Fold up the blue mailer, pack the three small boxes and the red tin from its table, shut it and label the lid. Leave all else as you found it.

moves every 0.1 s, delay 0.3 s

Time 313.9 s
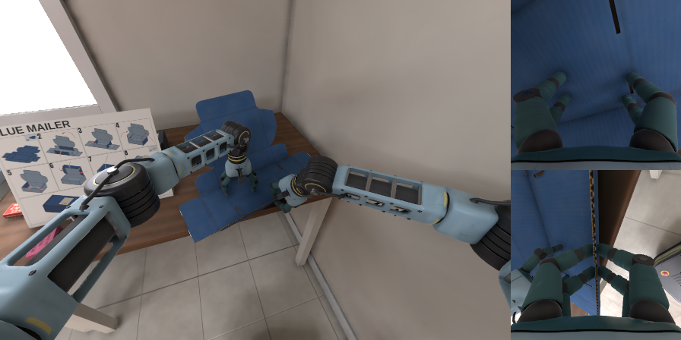C542 R520619351473585545544553428000t519493626i519508626m481509627r481494626e599566286 L485628370500600500402500481080t519548631i519452631m481453631r481548631e441566308 E504542

R500500497 Lt499500500i500499500
R500500497498500499500 Lm500496500
Rr500517489
R499499498
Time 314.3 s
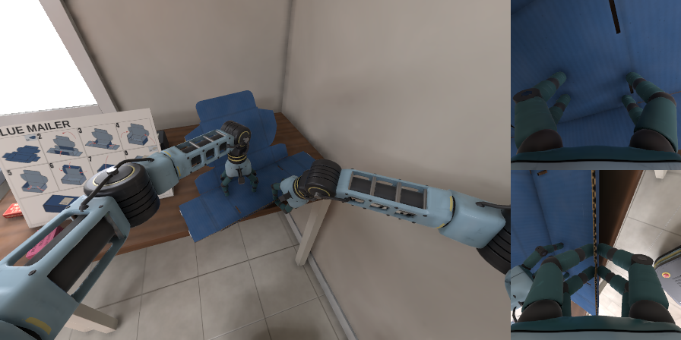C542 R520619351471584546545555429000t519494626i519508627m481508627r481494626e600567285 L485628370500600500402500481080t519548631i519452631m481453631r481548631e441566308 E504542

L499510498
hold
hold
L499503499m500496500
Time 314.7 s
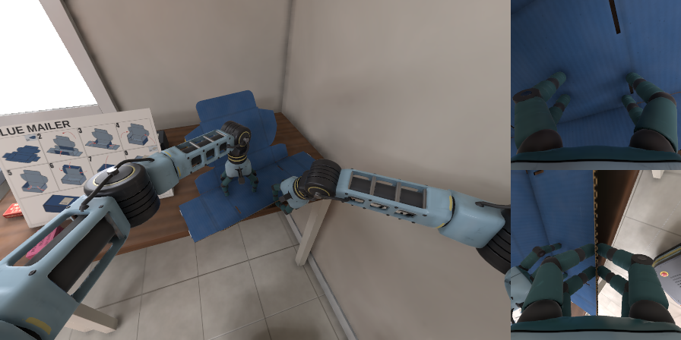C542 R520620350472585545545553428000t519494626i519508627m481508627r481494626e600567285 L485628370500600500402500481080t519548631i519452631m481452631r481548631e441566308 E504542

R499499499 L498496500
R498500500 L498489500
R498501499r500517489 L499484500i500500501
R498501496500501500500r500517490 L500485497500501501500m500501500
R499501492500502500500r500516491 L501491496500502501500m500503500
R500501489500504500500 L502496494500504501500i500501500
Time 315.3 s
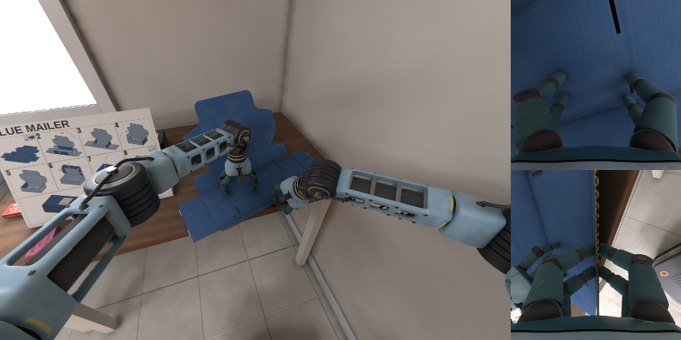C542 R520620349472585545545553428000t519494626i519507627m481508627r481495626e600566284 L485627369499600499402499481080t518548631i519452631m481450631r481548631e442565307 E504542

R500501487499505500500 L503499493500506500500
R499500484499507499500 L505499491500507500500
R499500482499508499500e501498500 L505500490500508500500
R499500480500508499500 L506500490500508500500
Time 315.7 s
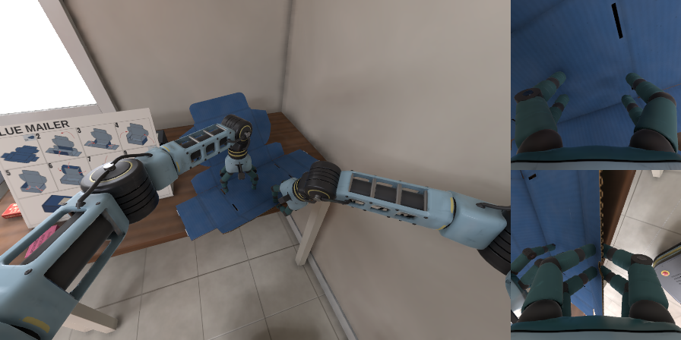C542 R520620348472584546544554428000t519494626i519507627m481509628r481495625e601567283 L485624369498600499401498483080t518548631i519451632m481451631r481548631e441563307 E504542

R499500480500508500500 L506500490500508500500
R499500480500508500500 L506499490500508500500
R499500482500509500500 L507499490500509500500
R498500483500508499500 L506499490500508500500
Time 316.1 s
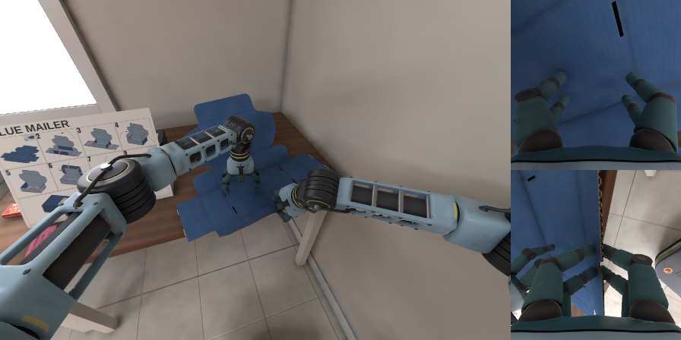C542 R520620343476585547539553424000t519493626i519507627m481509628r481495625e601566283 L487624367498600500400498490080t518548631i519452632m481452631r481548631e440564307 E504542

R498500485499508499500 L506500491500507500500
R499500487499506499500 L504500493500506500500
R499500489499505500500 L503500494500505500500
R499500493500503500500
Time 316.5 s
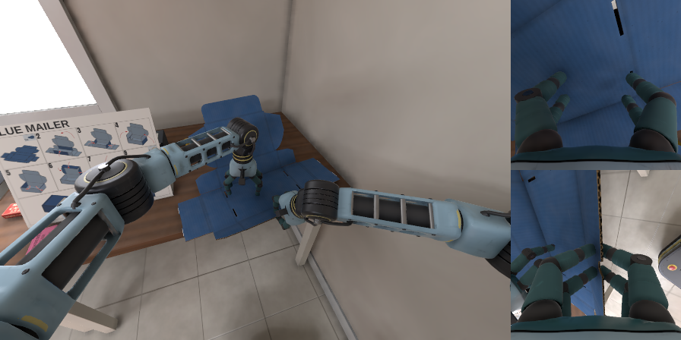C542 R520620338480584550531554421000t519493626i519507627m481509628r481495625e601567283 L489624364497600500400497500079t518548631i519452632m481452631r481548631e439564307 E504542

hold
hold
R500499498
hold
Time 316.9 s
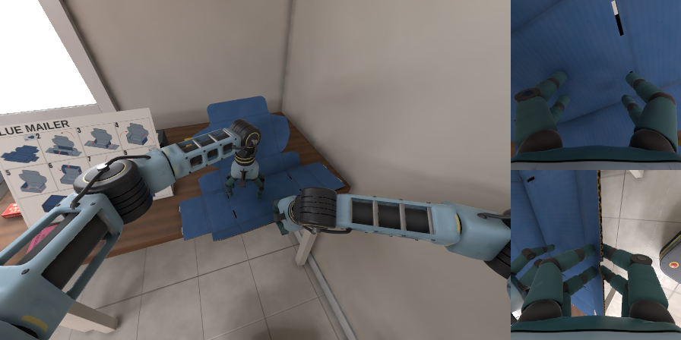C542 R519620333484585551526553419000t519493626i519507627m481509628r481495625e601568283 L491624362497600500400497507079t518548631i519452632m481452631r481548631e438564307 E504542

L500499499
R500500499500501500500t500504499i500484490m500483490r500513493 L500499499500499500500
R501500500500502500500t500503499i500485491m500485491r500511494 L500500499500496500500
R502500500500503500500t500502500i500486492m500486492r500510495 L500500499500494500500
R503500500500504499500i500487493m500487493r500509496 L500500499500492499500
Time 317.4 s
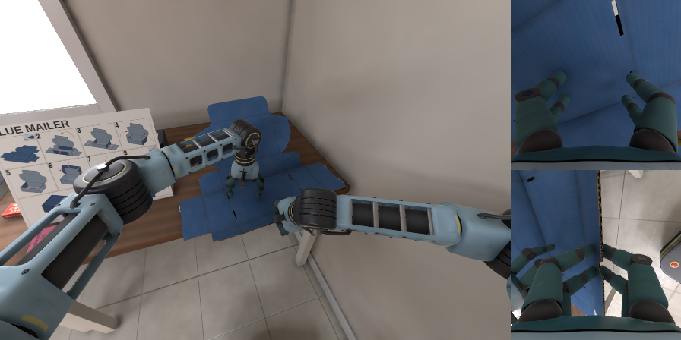C542 R519620333484585551525553419000t519493626i519507627m481509628r481495625e601568283 L491624362497600500400497507079t518548631i519452632m481452631r481548631e438564307 E504542

R503500500i500488493r500508496 L500502500500492499500
Rt500502499i500489493m500488493 L499505499
R501499500500501500500r500507497 L499509499
L499512499
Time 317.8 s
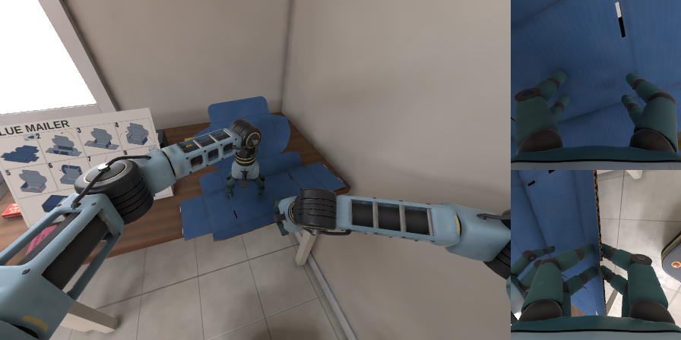C542 R520620333486585551523553418000t518492627i519507627m481509628r481495625e601568283 L491624362498600500400498501079t518548631i519452632m481452631r481548631e439564307 E504542

Ri500490494m500488494 L500513499
L500515499
Rm500489494r500507497 L499516499
L499514500
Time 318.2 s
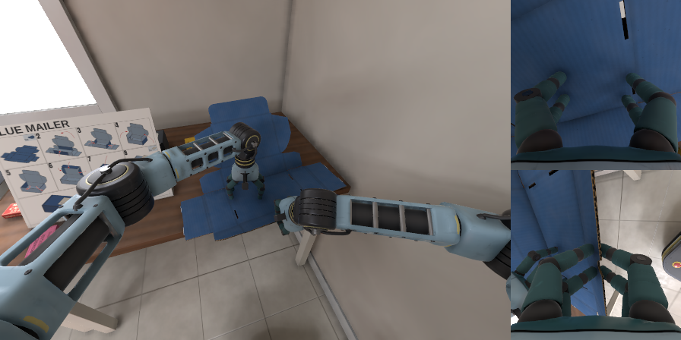C542 R521620334486585551522553418000t518491627i519507627m481509628r481495625e601568283 L491626362498600499400498497080t518548631i519452631m481452631r481548631e439565307 E504542

Ri500491495
Rm500490495 Lt501500500
Rr500509495
hold
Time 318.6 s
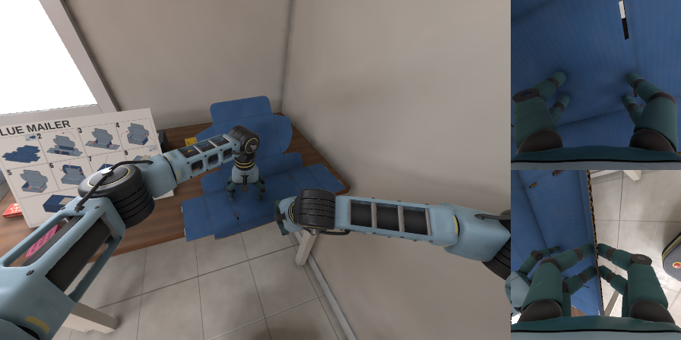C542 R521621334486585551522553418000t518491627i519506627m481509628r481494627e601569284 L491628362500600500400500498080t518548631i519452631m481452631r481548631e439567307 E504542

Rm500489495
R499496502498498499500t500505498i500490494m500488494r500510494
R499495504497495499500 Li500500501m500500501
R498493507495493499500
R499493508495492499500t500503499i500492496m500491496r500508496 Lr500500501
R499491513493493498500t500501500i500497499m500497499r500503499
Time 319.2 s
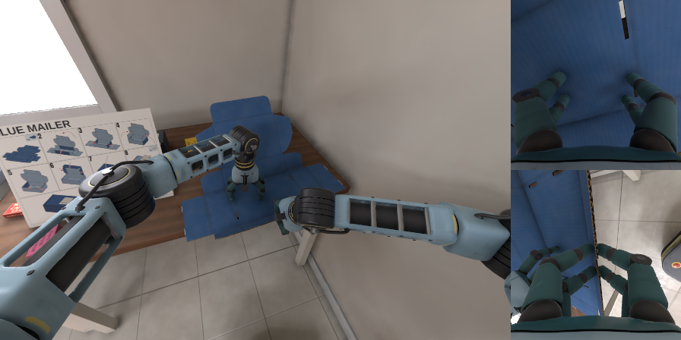C542 R521621335487585551522553418000t518491627i519506627m481509628r481494626e601569284 L491628363500600500400500498080t519548631i519452631m481452631r481548631e439567308 E504542

R500490518492495497500t500498500i500501500m500501500r500499500
R500488523491497497500t500497500i500501500m500502500r500499500
R501487527490498496500t500499500i500498499m500499499r500500499 Lt500500501
R501490531490499496500t500498500i500498499m500500499r500498500
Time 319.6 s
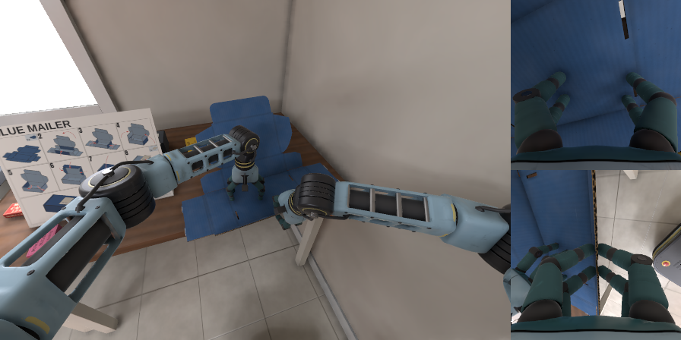C542 R520619337484589544530546417000t518492627i519508627m481509628r481493627e600567285 L491628363500600500400500497080t519548631i519452631m481452631r481548631e439567308 E504542

R502492534490500496500t500495501i500502499m500503499r500494501
R503496535491500497500t500488503i500511501m500512501r500486503
R503499535492500497500t500488503i500514501m500514501r500485503
R503502534494500498500t500490503i500513502m500513502r500487503 Li500501501m500501501
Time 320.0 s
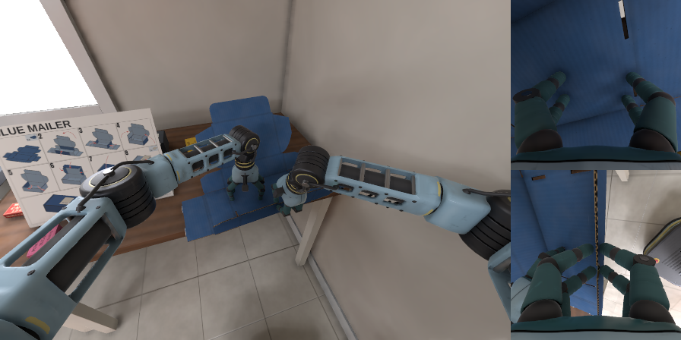C542 R520616344487593534534537413006t518490627i519512628m481513629r481493626e595564290 L491628363500600500400500497080t519548631i519452631m481452631r481548631e439567308 E504542

R502505532496500498500t500493501i500511501m500510501r500490502 Lt500497500i500507501m500507501r500495500
R500507528t500494501i500508501m500507501r500493502 Lt500493500i500512500m500512500r500489500
R499508523499500499500t500493500i500507500m500506500r500492501
R498506517t500494500i500505500m500504499r500493500
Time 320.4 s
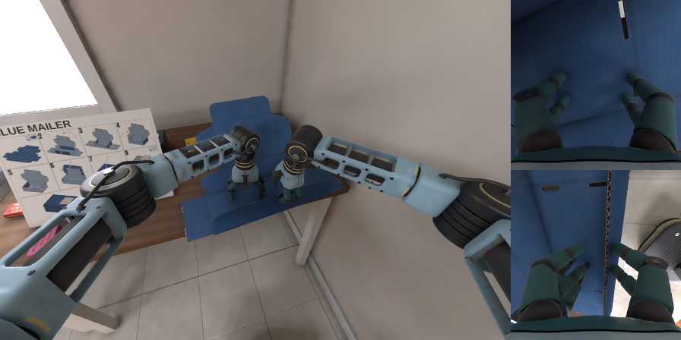C542 R521615355490596525535527410035t518477630i519528630m481529630r481479629e587562294 L491628363500600500400500497080t519548632i519452631m481452631r481548632e440567308 E504542

R498504511t500493500i500505500m500504499r500492500 Lt500496500i500507500m500507500r500494500
R499501506t500495500r500494500 Lt500498500i500505501m500504501r500497500
R501498500t500493500i500503500m500502500r500492500 Lt500499500i500503501m500503501r500499500
R504495493 Li500503501m500502501
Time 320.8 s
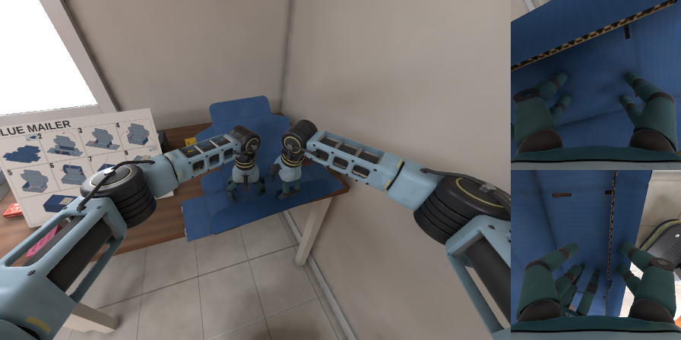C542 R521617363491597521535523409056t518468631i519541631m481541631r481469631e580563297 L492628363499600500400499497076t519546631i519454631m481454631r481544631e440567308 E504542

R508492487m500499501 Lt500501501i500502501r500501501
R510492482501500500500i500498501m500497501 Lm500501501
R510495480502500500500t500494500i500502501m500501501r500494500e525495490 Lt500501500r500502500
R508503484498500499500i500502501m500501501r500494500 Li500501501r500502500
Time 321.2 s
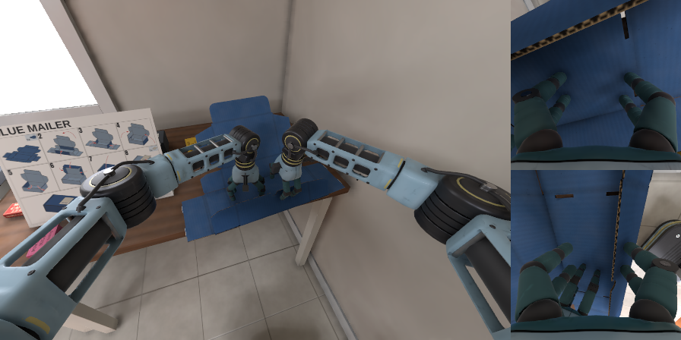C542 R522616363491597522535524409067t518462631i519545630m481545630r481462631e580562297 L492628363500600500400500497076t519545631i519453631m481453631r481544631e440567308 E504542

R506511489494500498500 Lt500501500
R503518494489500496500
R502523498486500495500 Lr500503500
R501525500485500494500i500498500m500498500 Lt500502500
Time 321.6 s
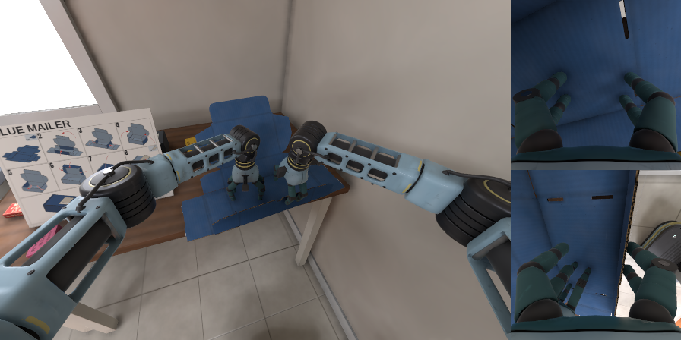C542 R525614356491597523535524409076t518456631i519548631m481548631r481456631e587561294 L491628363500600500400500497076t519546631i519453631m481453631r481544631e439566308 E504542

R500526500485500494500m500497500
R500524500489500495500 Lm500499500
R499521500m500497500
R499520501i500499500 Li500500501
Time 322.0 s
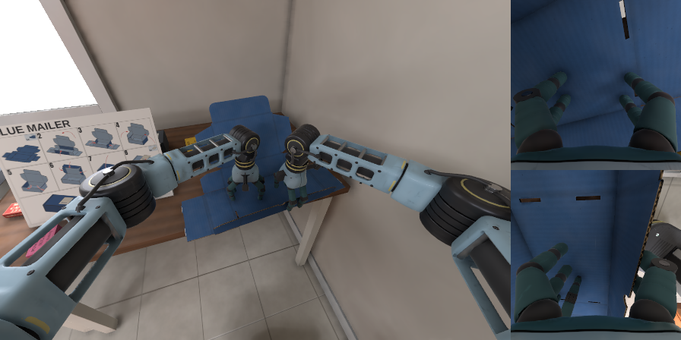C542 R526621355497600508536508407076t518455631i519547631m481548631r481455631e582562296 L492628363500600500400500497076t519546631i519453631m481453631r481544631e439566308 E504542

R499520502i500498500
R499516502500500500500
hold
hold
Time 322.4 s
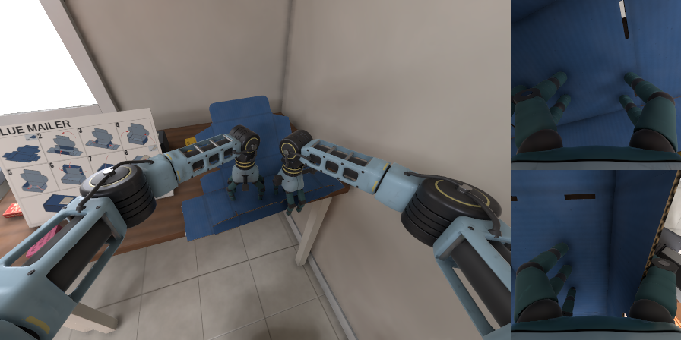C542 R526627355500600500536500407076t518455631i519547631m481546631r481455631e575565298 L491628363500600500400500497076t519546631i519453631m481453631r481544631e439567308 E504542

Rt500498501i500499500r500498501
hold
Rt500497501r500497501
R500511501i500499500 L497507500499500502500
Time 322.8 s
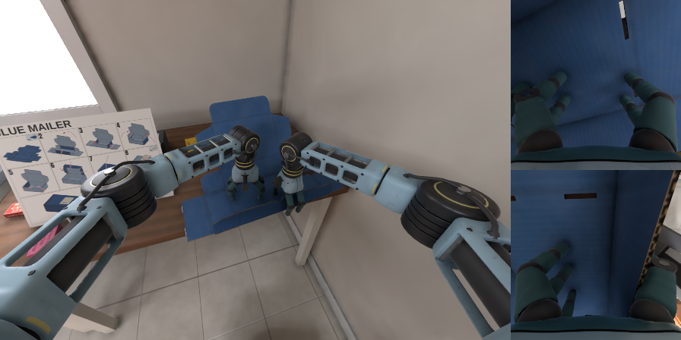C542 R526628356499600502536502407074t518456631i519546631m481545631r481456631e576566298 L491628364500600500400500497077t519546631i519453631m481453631r481545631e440567309 E504542

R500512501 L495499500499498502500
R500513501t500496500r500496500 L492489501499496501500t500495500i500510500m500509500r500494500
L490477501499497498500t500489500i500519500m500519500r500485500
Rt501495500r500495500 L484467501498501489500t500483499i500526497m500526498r500476498
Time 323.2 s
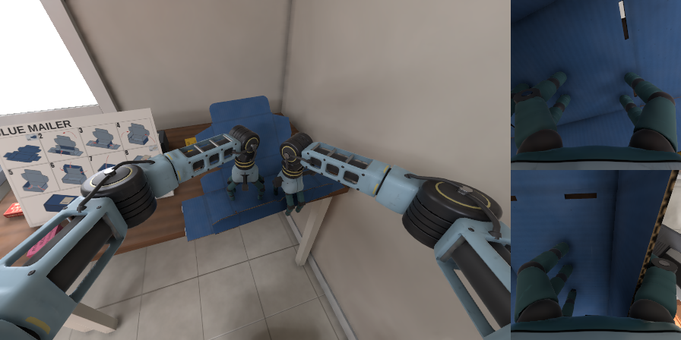C542 R526628356499600503536503407073t518456631i519545631m481545631r481456631e576566298 L491628363500600500400500496078t519547631i519452631m481452631r481545631e440567309 E504542

Rm500501500 L473461498497507475500t500483498i500525495m500525496r500475496
Rt501494501m500501500r500494501 L459460496500511462500t500504500i500492500m500492500r500507500
L448460496506513454500
L441462498514511452500
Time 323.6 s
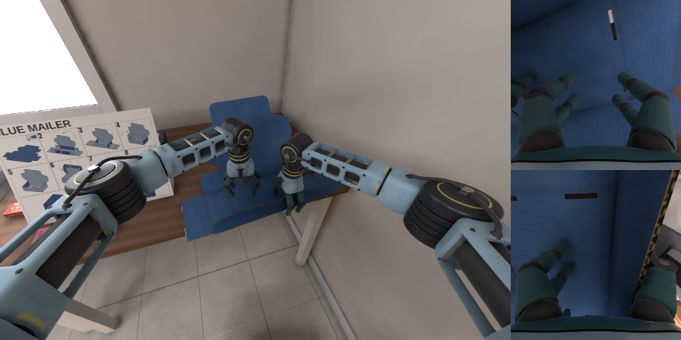C542 R526628356499600503536504407073t518456631i519545631m481545631r481456631e577566298 L488621363505600499400505494046t519533631i519472631m481472630r481529631e435565309 E504542

Rt500493500r500494500 L437465502522507453500
R500513501r500493500 L437469507530502457500
Rt500492500i500500499 L439474514536496462500r500502500
L446481521541490468500
